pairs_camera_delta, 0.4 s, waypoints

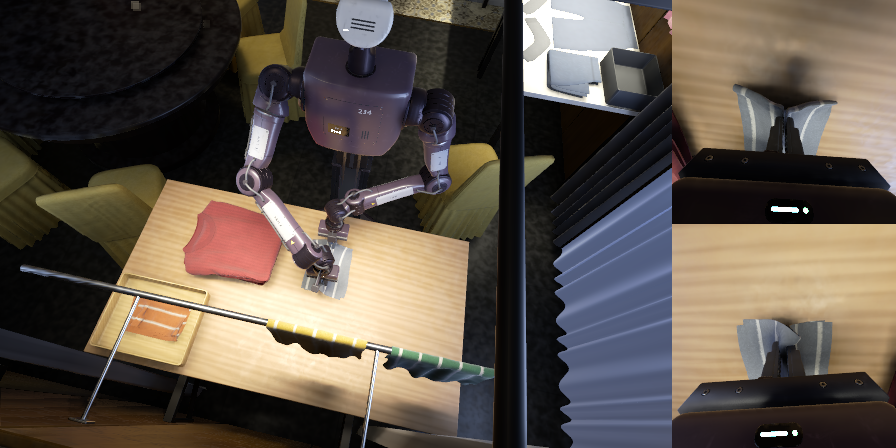R -47 217 1463, -1 52 86, -98 -17 9, 9. L -16 82 1533, -8 62 78, 98 19 -5, 3. Base. Camera 2265, 4 -45 -89

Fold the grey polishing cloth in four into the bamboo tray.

R: position x=+0 y=-3 z=-5 rotation rx=+0.0 ry=+0.1 rz=+0.0 grip=-3 | L: position x=+0 y=-3 z=-5 rotation rx=+0.0 ry=+0.1 rz=+0.0 grip=-3 | base forward=+0 left=+0 turn_left=+0.0
